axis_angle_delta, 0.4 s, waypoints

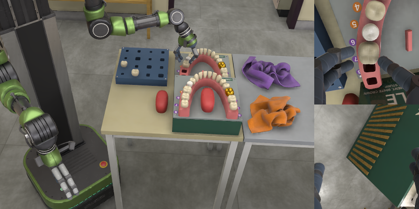R 617 -220 162, 53 0 -85, 85 0 53, 126, tips 0 -75 146, 12 74 147, -12 74 147. L 288 598 83, 0 -1 -100, 87 49 -1, 35, tips 0 26 145, 12 -26 146, -12 -27 146. Base. Camera 1276 -369 1153, -55 44 -71, 62 79 1

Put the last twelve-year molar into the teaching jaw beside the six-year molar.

right position: 0.0 0.0 0.0; rotation: 0.97 -0.24 0.04 0.1
left position: -4.7 -9.4 2.7; rotation: 0.01 0.00 -1.00 31.2; gripper: 3.9; thumb: 0.0 0.3 0.1; index: 0.0 -0.2 0.0; middle: 0.0 -0.1 0.1
base: 0.0 0.0 0.0
